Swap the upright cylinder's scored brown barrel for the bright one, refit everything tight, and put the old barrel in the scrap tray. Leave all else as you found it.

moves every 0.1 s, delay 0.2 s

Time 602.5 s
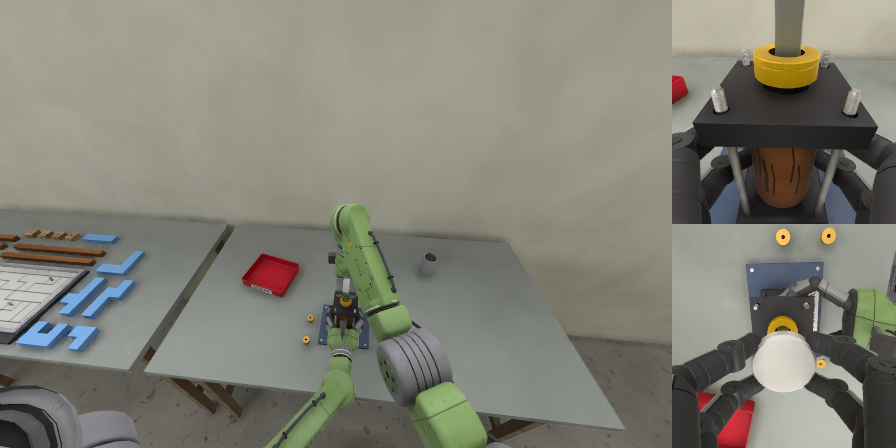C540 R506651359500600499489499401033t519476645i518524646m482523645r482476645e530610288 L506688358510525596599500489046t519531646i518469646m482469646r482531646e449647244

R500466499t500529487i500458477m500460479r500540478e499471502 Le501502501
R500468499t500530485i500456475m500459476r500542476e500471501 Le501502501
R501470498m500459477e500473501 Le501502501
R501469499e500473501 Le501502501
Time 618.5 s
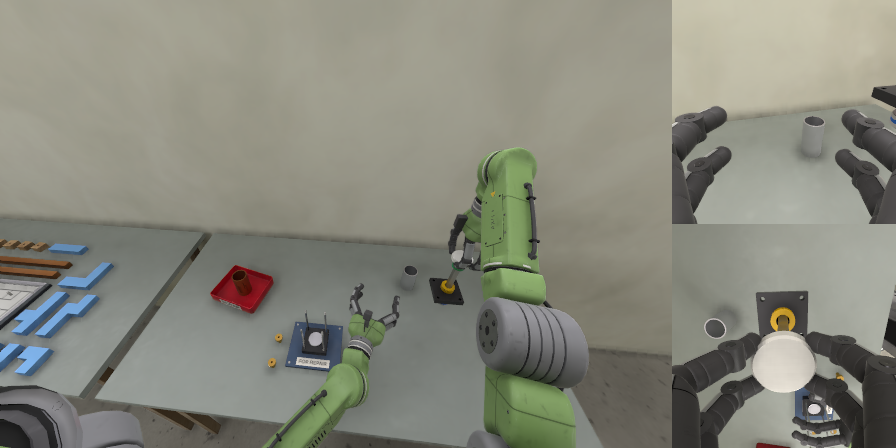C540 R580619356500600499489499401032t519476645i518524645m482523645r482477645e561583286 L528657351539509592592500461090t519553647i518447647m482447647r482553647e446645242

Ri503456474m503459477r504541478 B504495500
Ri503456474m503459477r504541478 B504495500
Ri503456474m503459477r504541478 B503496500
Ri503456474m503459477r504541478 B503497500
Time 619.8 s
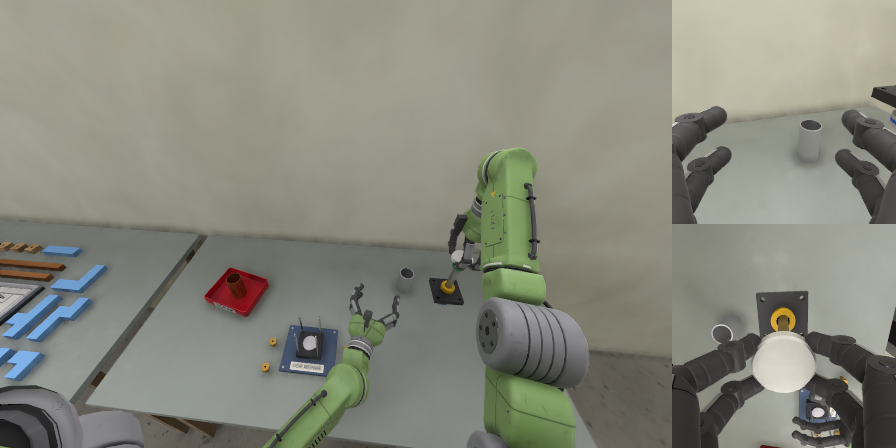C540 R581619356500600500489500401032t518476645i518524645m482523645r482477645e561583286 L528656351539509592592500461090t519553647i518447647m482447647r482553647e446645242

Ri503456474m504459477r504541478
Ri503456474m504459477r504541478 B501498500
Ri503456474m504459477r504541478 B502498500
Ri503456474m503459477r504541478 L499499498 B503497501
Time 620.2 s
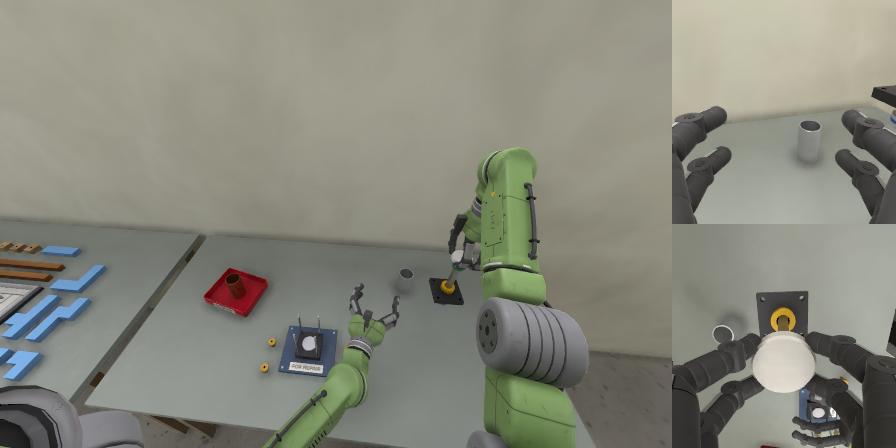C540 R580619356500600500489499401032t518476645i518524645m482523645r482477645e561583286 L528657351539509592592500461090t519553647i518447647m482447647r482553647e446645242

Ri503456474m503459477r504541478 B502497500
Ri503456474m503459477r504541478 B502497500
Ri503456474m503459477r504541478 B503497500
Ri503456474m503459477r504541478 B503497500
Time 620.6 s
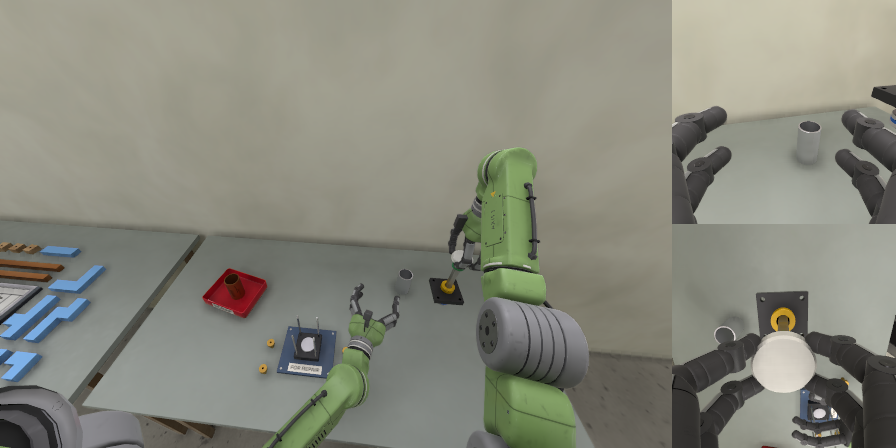C540 R581619356500600500489499401032t518476645i518524645m482523645r482477645e561583286 L528657351539509592592500461090t519553647i518447647m482447647r482553647e446645242

Ri503456474m503459477r504541478 B503497500
Ri503456474m503459477r504541478 B503497500
Ri503456474m503459477r504541478 B503496500
Ri503456474m503459477r504541478 B503496500
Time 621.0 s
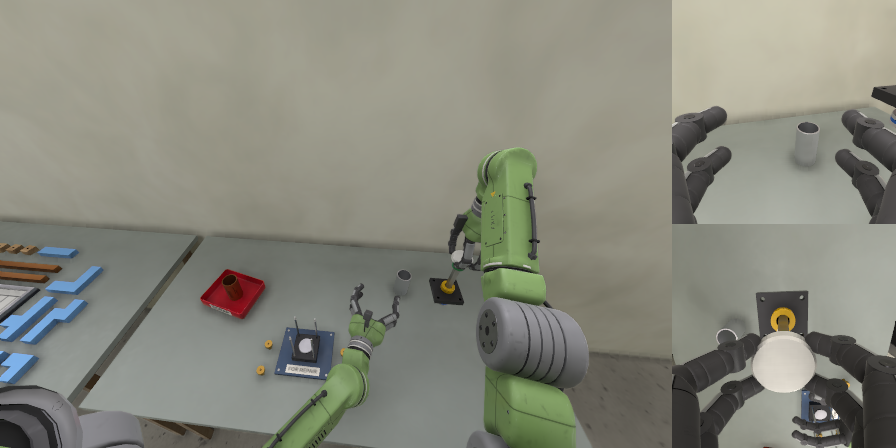C540 R581619356500600500489500401032t518476645i518524645m482523645r482477645e561583286 L528657351539509592592500461090t519553647i518447647m482447647r482553647e446645242

Ri503456474m503459477r503541478 B504496500
Ri503456474m503459477r503541478 B504496500
Ri503456474m503459477r503541478 B504496500
Ri503456474m503459477r503541478 B503496500
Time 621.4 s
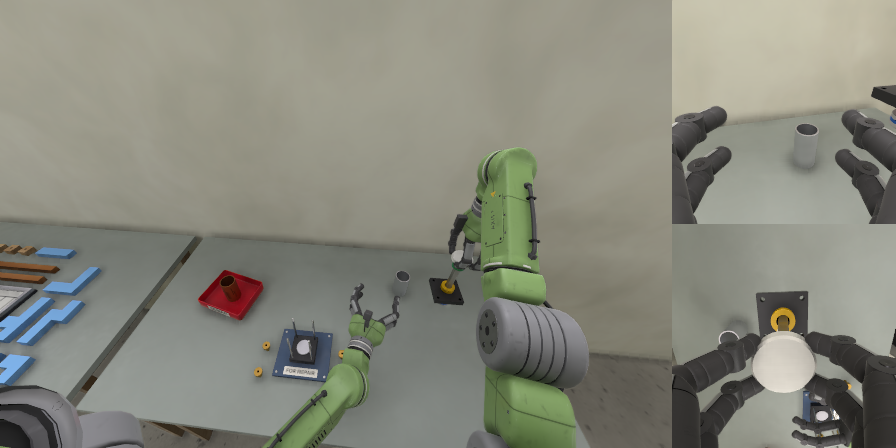C540 R581619356500600500489500401032t518476645i518524645m482523645r482477645e562583287 L528656351539509592592500461090t519553647i518447647m482447647r482553647e446645243

Ri503456474m503459477r503541478 B503496500
Ri503456474m503459477r503541478 B504496500
Ri503456474m503459477r503541478 B504496500
Ri503456473m503459477r503541478 B504496500
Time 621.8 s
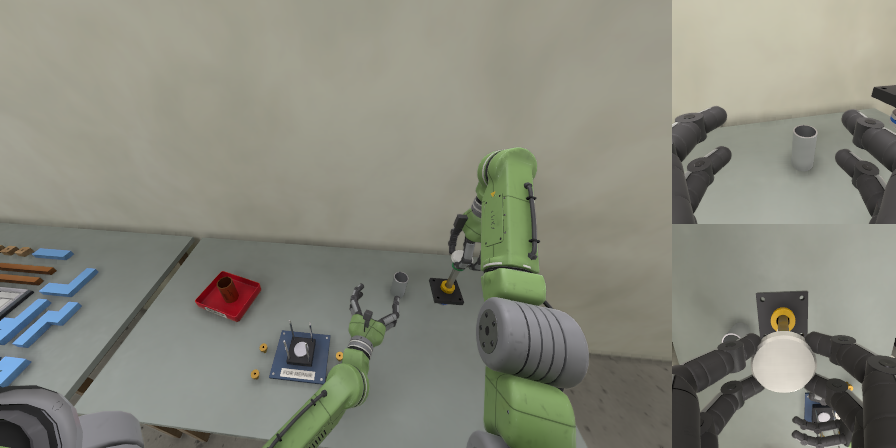C540 R581619356500600500489500401032t518476645i518524645m482523645r482477645e561583286 L528657351539509592592500461090t519553647i518447647m482447647r482553647e446645242

Ri503456473m503459477r503541478 B503496500
Ri503456474m503459477r503541478 B503496500
Ri503456474m503459477r503541478 B503496500
Ri503456474m503459477r503541478 B504496500
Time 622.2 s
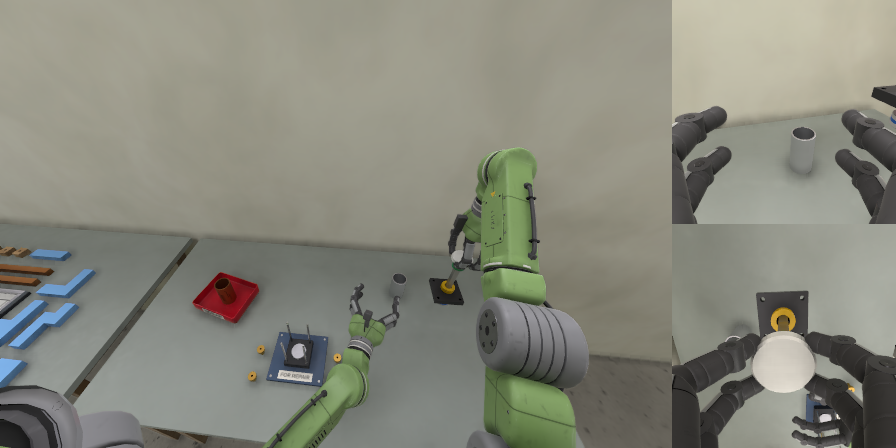C540 R581619356500600500489499401032t518476645i518524645m482523645r482477645e561583286 L528657351539509592592500461090t519553647i518447647m482447647r482553647e446645242

Ri503456474m503459477r503541478 B504496500
Ri503456474m503459477r503541478 B503496500
Ri503456474m503459477r503541478 B503497500
Ri503456474m503459477r503541478 B503497500
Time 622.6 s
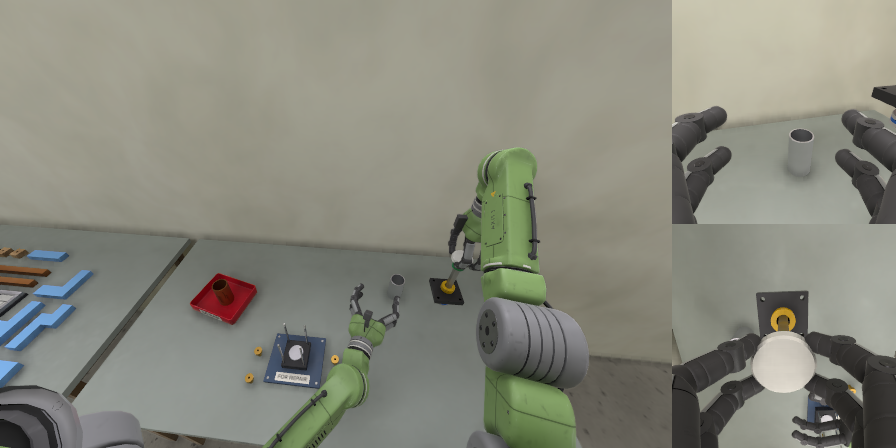C540 R581619356500600500489500401032t518476645i518524645m482523645r482477645e562583286 L528657351539509592592500461090t519553647i518447647m482447647r482553647e446645242

Ri503456474m503459477r503541478 B503497500
Ri503456474m503459477r503541478 B502497500
Ri503456474m503459477r503541478 B502498500
Ri503456474m503459477r503541478 B502498500
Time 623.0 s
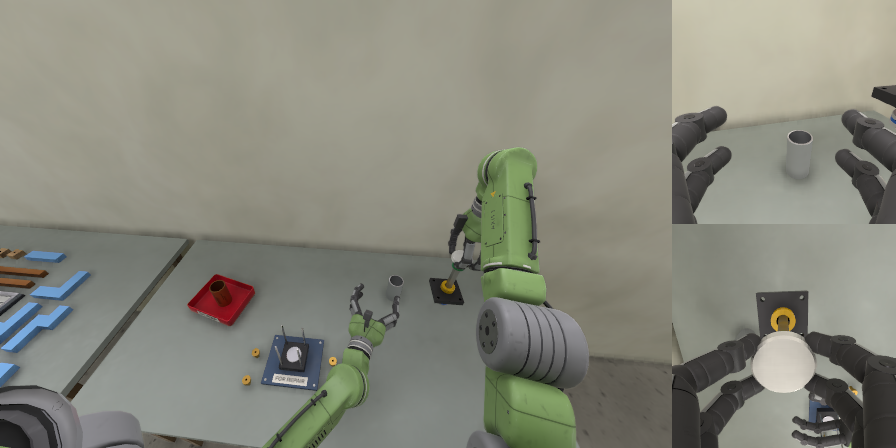C540 R581619356500600500489500401032t518476645i518524645m482523645r482477645e561583286 L528657351539509592592500461090t519553647i518447647m482447647r482553647e446645242

Ri503456474m503459477r503541478 B502498500
Ri503456474m503459477r503541478 B502498500
Ri503456474m503459477r503541478 B501498500
Ri503456474m503459477r503541478 B501498500
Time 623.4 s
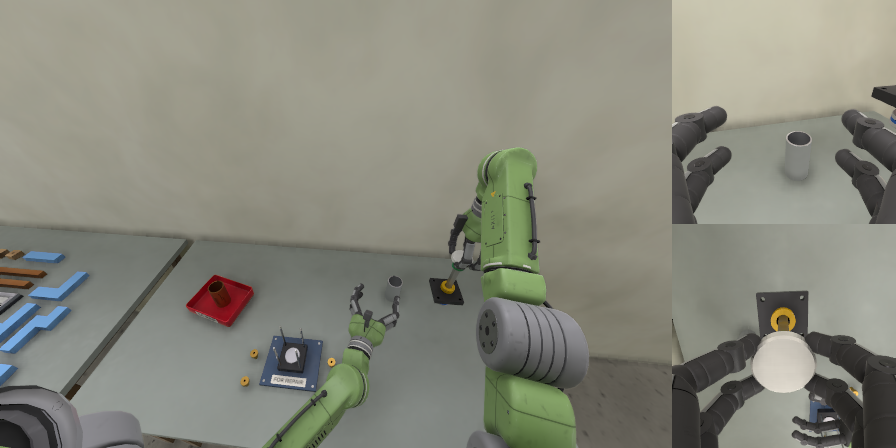C540 R581619356500600500489500401032t518476645i518524645m482523645r482477645e561583286 L528657351539509592592500461090t519553647i518447647m482447647r482553647e446645242

Ri503456474m503459477r503541478
Ri503456474m503459477r503541478
Ri503456474m503459477r503541478 B501500500
Ri503456474m503459477r503541478
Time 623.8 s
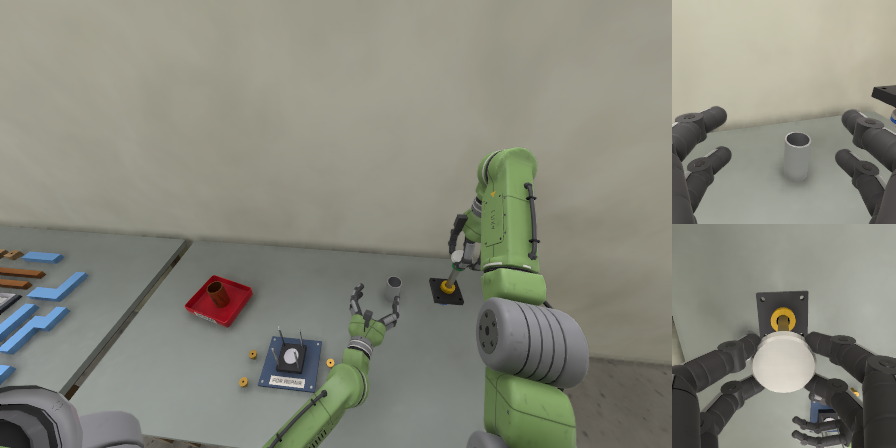C540 R580619356500600500489500401032t518476645i518524645m482523645r482477645e561583286 L528657351539509592592500461090t519553647i518447647m482447647r482553647e446645242

Ri503456474m503459477r503541478 B504496500
Ri503456474m503459477r503541478 B511486500
Ri503456474m503459477r503541478 B520477500
Ri503456474m503459477r503541478 B522475500
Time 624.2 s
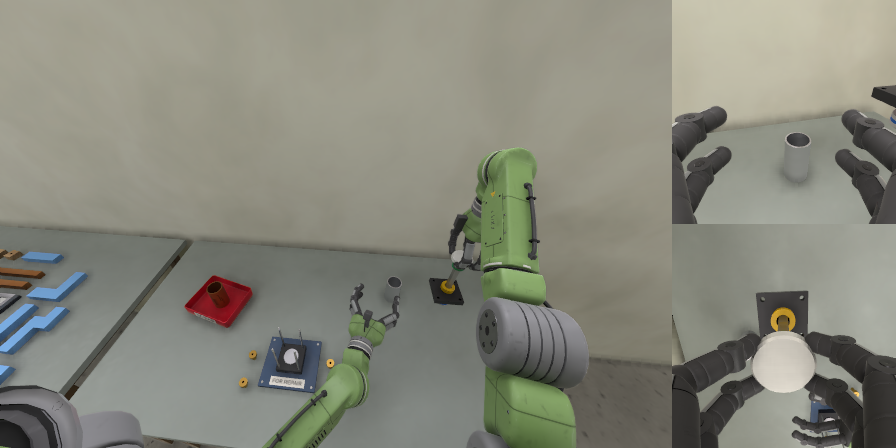C540 R581618357500600500489500401032t518476645i518524645m482523645r482477645e564583288 L529656352539508592592500461090t519553647i518447647m482447647r482553647e449646243

Ri503456474m503459477r503541478 B517481500
Ri503456474m503459477r503541478
Ri503456474m503459477r503541478
Ri503456474m503459477r503541478
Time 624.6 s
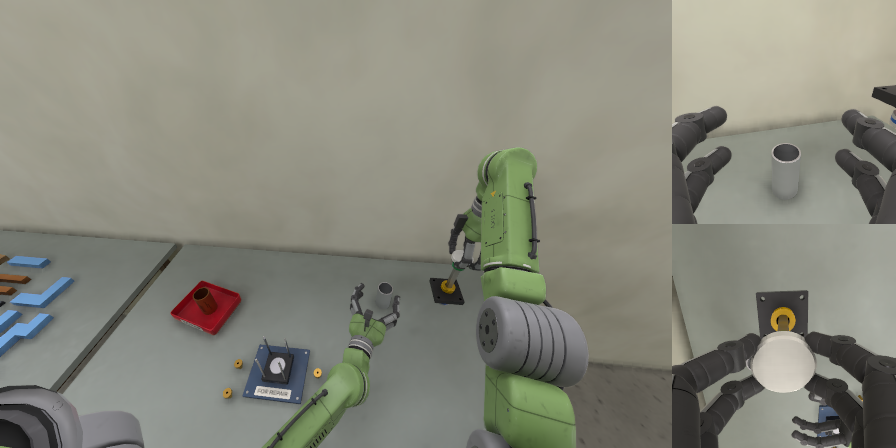C541 R580620356499600499489499401032t518476645i518524645m482523645r482477645e558583284 L527657351539510592592500461090t519553647i518447647m482447647r482553647e443645240

Ri503456474m503459477r503541478
Ri503456474m503459477r503541478
Ri503456474m503459477r503541478
Ri503456474m503459477r503541478
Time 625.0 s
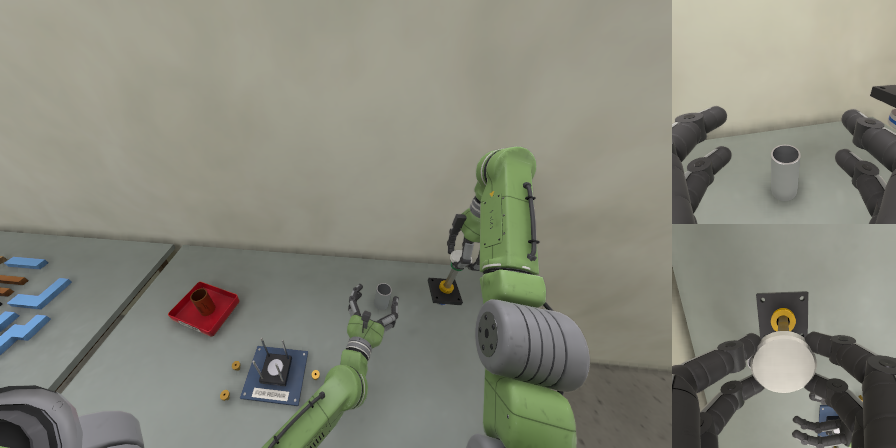C540 R581617356500600500489500401032t518476645i518524645m482523645r482477645e564583288 L529656352539508592592500461090t519553647i518447647m482447647r482553647e449646244

Ri503456474m503459477r503541478
Ri503456474m503459477r503541478
Ri503456474m503459477r503541478
R494494495i503456474m503459477r503541478 L495497496
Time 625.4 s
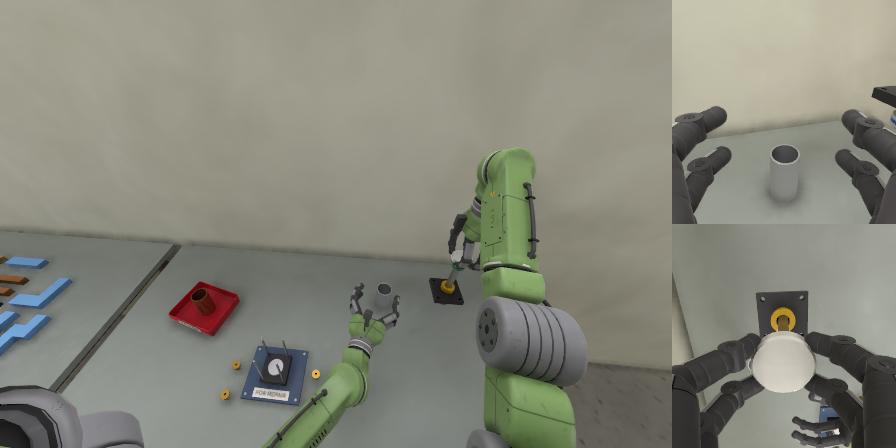C541 R580620356499600499489499401032t518476645i518524645m482523645r482477645e560583285 L528657351539509592592500461090t519553647i518447647m482447647r482553647e445645241

Ri503456474m503459477r503541478 L497498498
Ri503456474m503459477r503541478 L500502501
Ri503456474m503459477r503541478 L503508503
Ri503456474m503459477r503541478 L504515504
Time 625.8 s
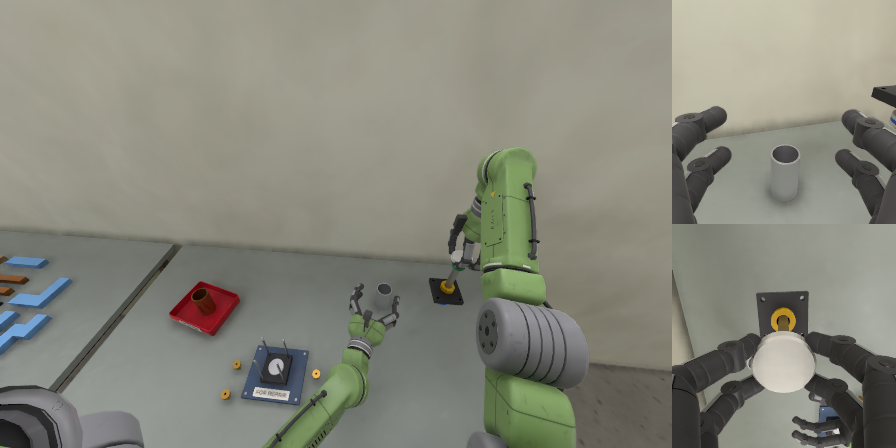C540 R581618356500600500489500401032t518476645i518524645m482523645r482477645e562583287 L529656352539509592592500461090t519553647i518447647m482447647r482553647e447646243

Ri503456474m503459477r503541478 L504522505
Ri503456474m503459477r503541478 L504528506
Ri503456474m503459477r503541478 L505535508
Ri503456474m503459477r503541478 L505538509
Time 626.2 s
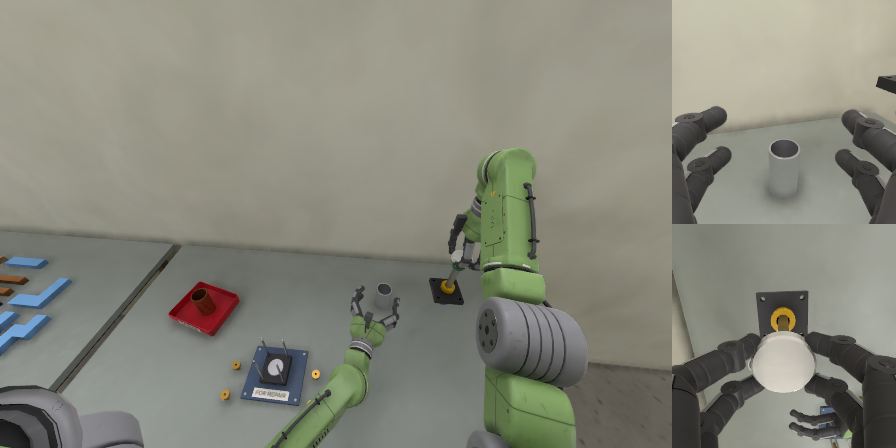C540 R580619356500600500489499401032t518476645i518524645m482523645r482477645e561583286 L530664353539509592592500461090t519553647i518447647m482447647r482553647e449648245

Ri503456474m503459477r503541478 L505535509
Ri503456474m503459477r503541478 L505529508
Ri503456474m503459477r503541478 L504521505
Ri503456474m503459477r503541478 L502513502
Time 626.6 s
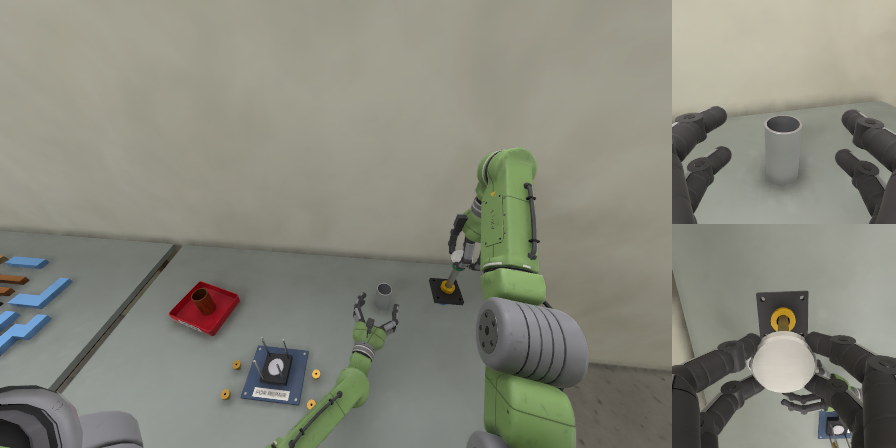C540 R581619356500600500489500401032t518476645i518524645m482523645r482477645e561583286 L533680358539508592592500461090t519553647i518447647m482447647r482553647e456650251

Ri503456474m503459477r503541478
Ri503456474m503459477r503541478
Ri503456474m503459477r503541478 L498499498
Ri503456474m503459477r503541478
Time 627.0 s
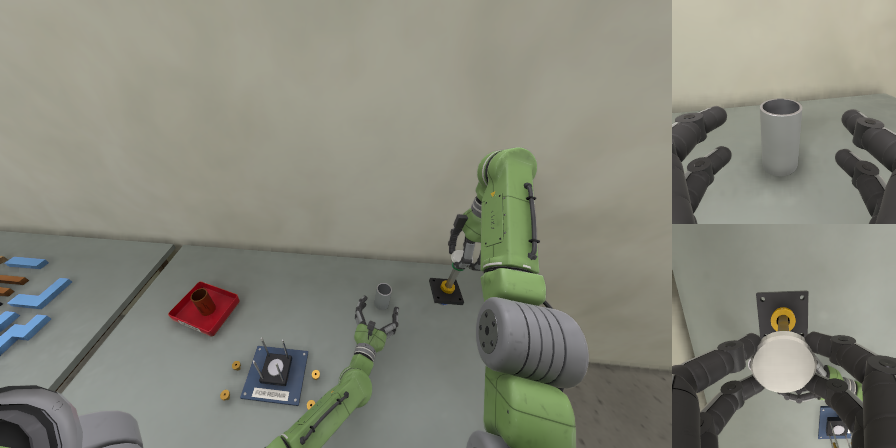C540 R580619356500600500489500401032t518476645i518524645m482523645r482477645e561583286 L534685359539509592592500461090t519553647i518447647m482447647r482553647e457650252

Ri503456474m503459477r503541478 L500501501t500493500i500504500m500504500r500496500
Ri503456473m503459476r503541478 L502503507i500505500m500505500r500495500
Ri503456473m503459476r503541478 L504506513i500505500r500495500
Ri503456474m503459477r503541478 L507509520t500501500
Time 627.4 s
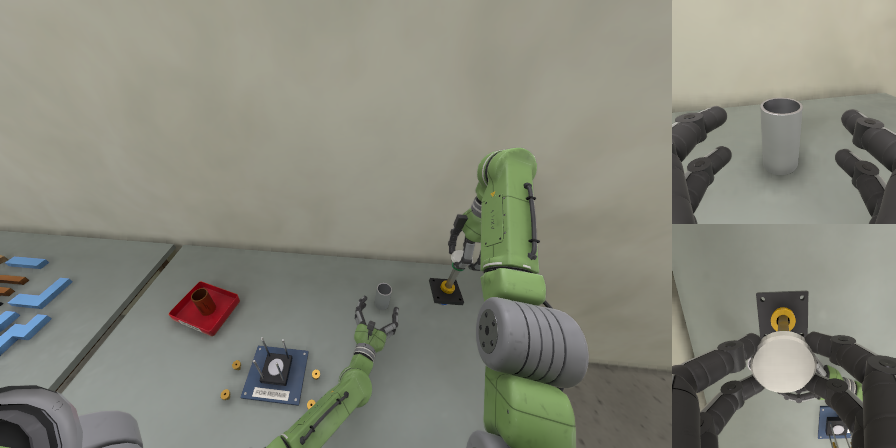C540 R581619356500600500489500401032t518476645i518524645m482523645r482477645e561583286 L534685360539509592592500461084t519549647i518449647m482449647r482551647e458650254

Ri503456474m503459477r503541478 L508512523t500490500i500518499m500518499r500482499
Ri503456474m503459477r503541478 L508511524499501500500t500501500i500502500m500502500r500498500
Ri503456474m503459477r503541478 L507510522t500499500i500502500m500503500r500498500
Ri503456474m503459477r503541478 L506506517t500498500i500499500m500499500r500501500
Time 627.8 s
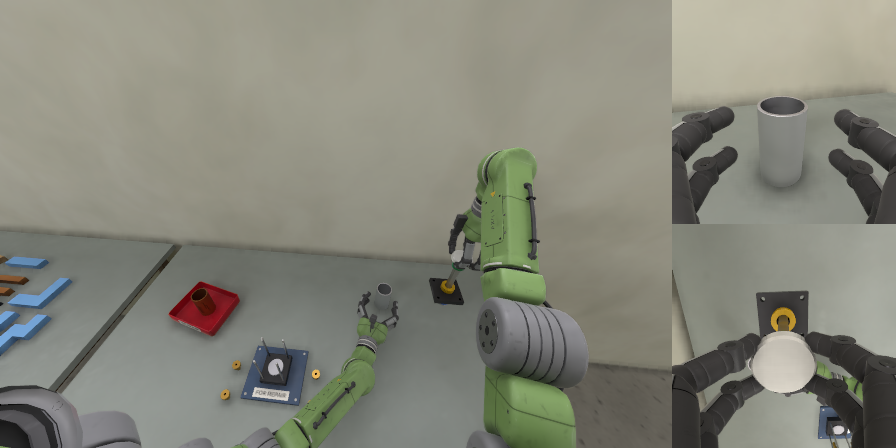C540 R581619356500600500489500401032t518476645i518524645m482523645r482477645e561583286 L538690369539508592592500461066t519542647i518460646m482460647r482540646e467648263

Ri503456474m503459477r503541478 L504503512t500490499i500515498m500515498r500485498
Ri503456474m503459477r503541478 L503501510t500499500i500501500m500501500r500499500
Ri503456474m503459477r503541478 L503499509t500499500i500498500m500498500r500502500
Ri503456474m503459477r503541478 Lt500501501i500495501
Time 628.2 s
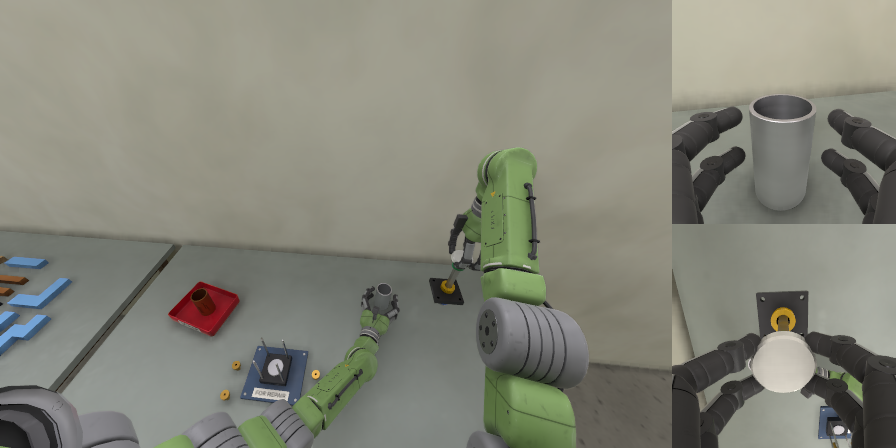C540 R580619356500600500489500401032t518476645i518524645m482523645r482477645e561583286 L541693377540509591592500460057t519538646i518466646m482466646r482534646e473644271

Ri503456474m503459477r503541478 Lm500498500
Ri503456473m503459476r503541478
Ri503456473m503459476r503541478 Lt500495499i500505500m500505500r500495500
Ri503456474m503459477r503541478 Lt500490499i500510500m500510500r500490500
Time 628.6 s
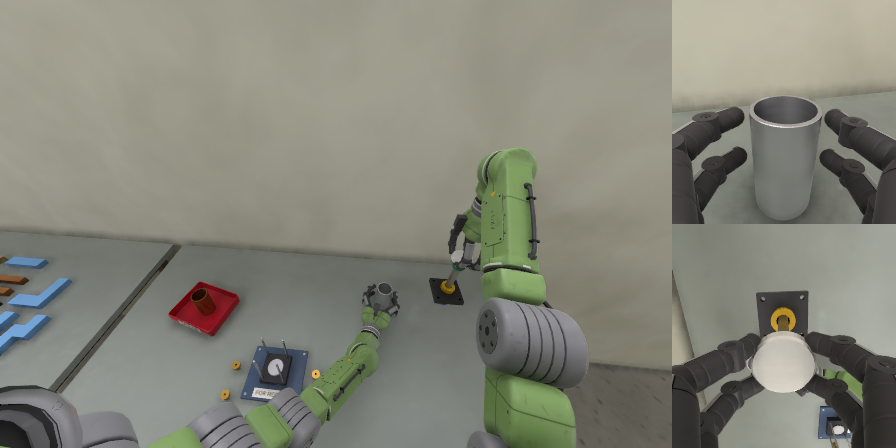C540 R580619356500600500489500401032t518476645i518524645m482523645r482477645e561583286 L541693378540509591592500460063t519539647i518460647m482461646r482539646e474643273

Ri503456474m503459477r503541478 Lt500497499i500505499m500505500r500495500
Ri503456474m503459477r503541478 Lt500487497i500519496m500519496r500481496
Ri503456473m503459476r503541478 Lt500475492i500535487m500535487r500465488
Ri503456473m503459476r503541478 Lt500465486i500547477m500547477r500453477
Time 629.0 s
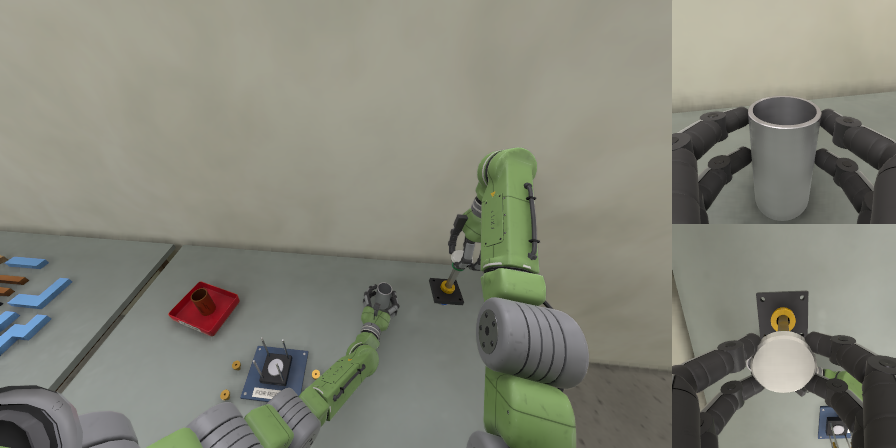C540 R580619356500600500489500401032t518476645i518524645m482523645r482477645e561583286 L541693378540509591592500460050t519533646i518467646m482467646r482533646e474643273

Ri503456474m503459477r503541478 Li500546478m500546478
Ri503456474m503459477r503541478 Lr500454478
Ri503456474m503459477r503541478
Ri503456474m503459477r503541479
Ri503456474m503459477r503541479
Ri503456474m503459477r503541478
Ri503456474m503459477r503541478
Ri503456474m503459477r503541478
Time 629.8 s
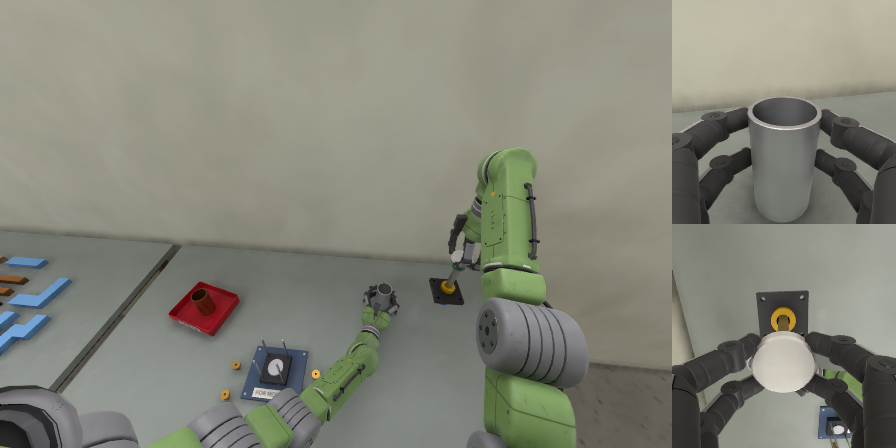C540 R580619356500600500489500401032t518476645i518524645m482523645r482476645e561583286 L541693378540509591592500460047t519531645i518469646m482468645r482531646e474643273

Ri503456474m503459477r503541478
Ri503456474m503459477r503541478
Ri503456474m503459477r503541478
Ri503456474m503459477r503541478
Ri503456474m503459477r503541478 L499497499
Ri503456474m503459477r503541478 L499492498
Ri503456474m503459477r503541478 L498486498
Ri503456474m503459477r503541478 L498478498
Ri503456474m503459477r503541478 L498469499
Ri503456474m503459477r503541478 L499460499
